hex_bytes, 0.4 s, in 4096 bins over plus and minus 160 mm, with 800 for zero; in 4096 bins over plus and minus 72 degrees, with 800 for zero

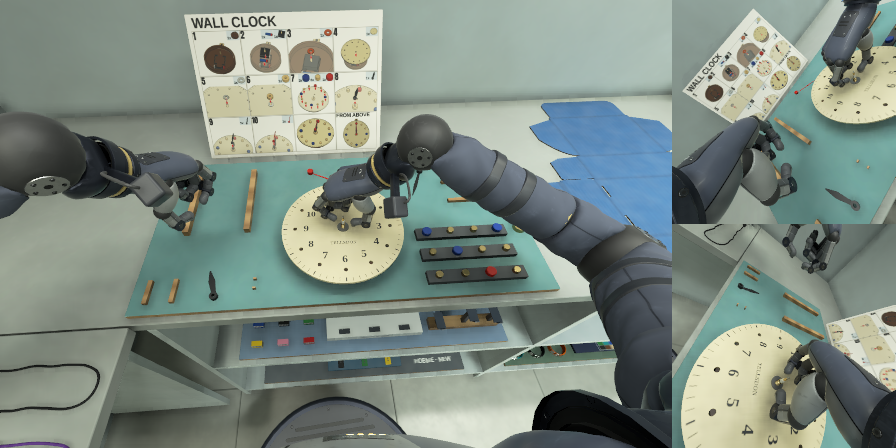R 14 460 346, 0 100 0, -96 0 27, 14, tips 18 26 107, 17 66 108, 7 44 66, -10 42 59, -21 41 53. L -220 378 305, 0 100 0, -36 0 -93, 11, tips 17 -29 107, 18 -65 108, 7 -44 74, -10 -41 66, -21 -39 60. Camera 518, 0 80 60, 100 0 0

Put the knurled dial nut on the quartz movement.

6D14566248027F9608BFE7F67E37F87FD82C8028007F78558017E68217FE7FF824800800800800800800E29800800800800800800800800800800800800800800800
